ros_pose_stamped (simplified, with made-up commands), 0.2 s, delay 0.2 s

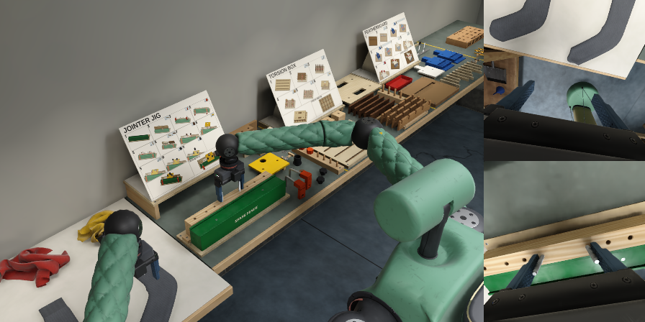R 867 -123 108, -1 0 -100, -1 -100 0, 97. L 599 450 273, 0 0 -100, 0 -100 0, 110. Base. Camera -220 821 1264, 60 -56 -58, -69 -72 -3
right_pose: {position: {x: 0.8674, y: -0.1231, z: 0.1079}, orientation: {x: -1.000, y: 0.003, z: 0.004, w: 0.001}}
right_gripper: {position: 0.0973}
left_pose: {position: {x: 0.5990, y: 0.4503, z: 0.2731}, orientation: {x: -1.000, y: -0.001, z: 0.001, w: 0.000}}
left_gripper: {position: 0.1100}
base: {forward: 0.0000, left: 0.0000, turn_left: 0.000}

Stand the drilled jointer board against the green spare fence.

right_pose: {position: {x: 0.8650, y: -0.1231, z: 0.1013}, orientation: {x: -1.000, y: 0.003, z: 0.004, w: 0.001}}
right_gripper: {position: 0.0830}
left_pose: {position: {x: 0.5986, y: 0.4501, z: 0.2733}, orientation: {x: -1.000, y: -0.001, z: 0.001, w: 0.000}}
base: {forward: -0.0001, left: 0.0000, turn_left: 0.000}
